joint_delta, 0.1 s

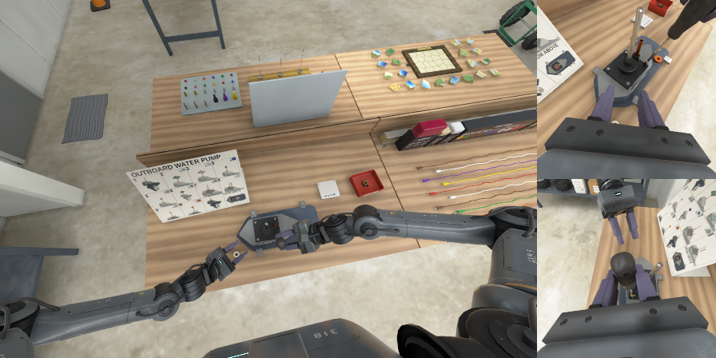R joints 36 62 -90 125 -20 -6 -163, 248 -66 251, 3 78 -62, 97 13 21, 33. L joints 44 54 -124 116 25 -17 -142, 255 94 168, 37 -67 -64, -87 -49 0, 42. Torso joints 658. Base. Head -12 69. Camera 215 -11 965, 35 -7 -93, -20 -98 0

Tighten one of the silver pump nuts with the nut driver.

R525492518465457559572467 B500500500
